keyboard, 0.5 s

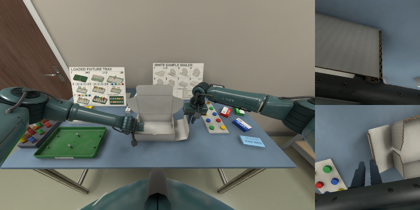R 190 459 401, -2 100 1, -100 -2 3, 12. L -127 538 407, 2 86 52, -100 1 1, 9. Base. Head 0 40. Camera 559, 0 64 77, 100 0 0

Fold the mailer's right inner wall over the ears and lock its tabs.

R> a63 r22 w7 i10 l1 z50 L> x9
